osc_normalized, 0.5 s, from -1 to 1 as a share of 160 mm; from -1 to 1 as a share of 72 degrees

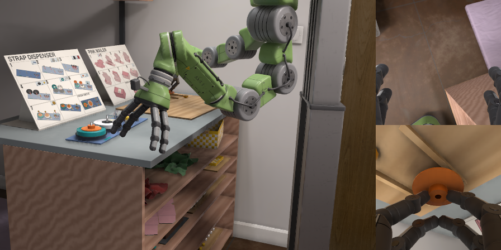R 552 -736 58, 22 -42 -88, 89 46 0, 19, tips 18 -17 146, 18 18 146, -18 7 142, -18 -6 142. L 425 539 134, 30 30 -91, 82 -57 8, 126, tips 18 74 147, 18 -74 147, -18 -74 147, -18 74 147. Base. Camera 182 1621 449, 10 -96 -24, -99 -11 3

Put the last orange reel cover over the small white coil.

[0.126, 0.706, 0.097, -0.002, 0.001, 0.168, 0.94, 0.000, 0.033, -0.015, 0.000, -0.046, -0.024, 0.000, -0.041, -0.019, 0.000, 0.042, -0.021, -0.001, 0.005, -0.002, 0.000, 0.000, 0.000, -1.00, 0.000, 0.000, 0.000, 0.000, 0.000, 0.000, 0.000, 0.000, 0.000, 0.000, 0.000, 0.000, 0.000, 0.000, 0.000]
